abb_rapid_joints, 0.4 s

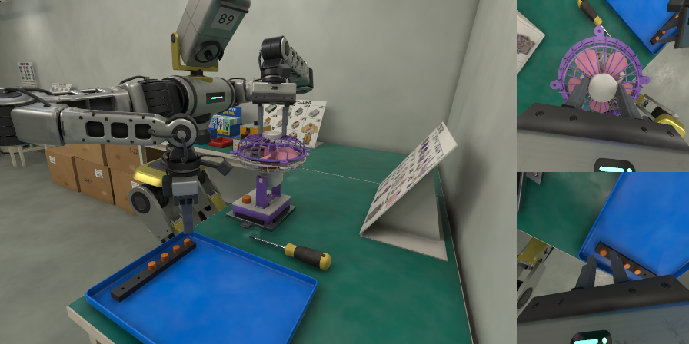R joints 103 103 -112 139 81 -86 -1, 247 -362 69, 0 0 -100, 60 -80 0, 26. L joints 101 1 -76 93 -84 90 26, 353 -124 249, 10 -24 -97, -93 -37 0, 51. Torso joints 324. Base. Camera 575 -789 375, -34 88 -33, 93 37 3
T_ROB_R: MoveAbsJ [103.3,103.3,-111.8,138.6,81.5,-86.2,-0.7], vmax, fine, tool0;
T_ROB_R: g_MoveTo 26.0;
T_ROB_L: MoveAbsJ [101.3,0.6,-75.9,93.3,-84.4,89.8,26.3], vmax, fine, tool0;
T_ROB_L: g_MoveTo 50.6;
Set_torso [323.7];
Set_base [0.0,0.0,0.0];

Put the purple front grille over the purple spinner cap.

T_ROB_L: MoveAbsJ [100.3,0.9,-76.7,94.3,-85.3,89.0,26.7], vmax, fine, tool0;
T_ROB_L: g_MoveTo 40.8;
Set_base [0.1,0.0,0.0];
